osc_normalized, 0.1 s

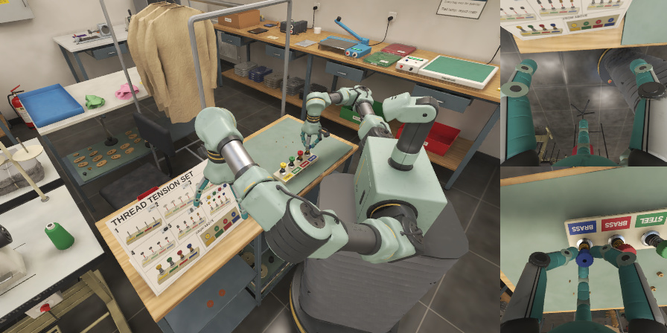R 288 -396 895, 0 0 -100, 93 36 0, 22, tips 0 -18 146, 17 10 146, -17 9 146. L 503 214 1125, 0 0 -100, -9 -100 0, 142, tips 0 82 147, 71 -41 147, -71 -41 147. Base. Camera 306 666 1664, 20 -73 -66, -97 -24 -3

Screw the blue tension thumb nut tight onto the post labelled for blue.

[0.000, 0.000, 0.000, 0.000, 0.000, 0.295, 0.66, 0.000, -0.015, 0.001, 0.011, 0.004, 0.001, -0.011, 0.006, 0.001, 0.000, 0.000, 0.000, 0.000, 0.000, 0.000, -1.00, 0.000, 0.000, 0.000, 0.000, 0.000, 0.000, 0.000, 0.000, 0.000, 0.000, 0.000, 0.000]
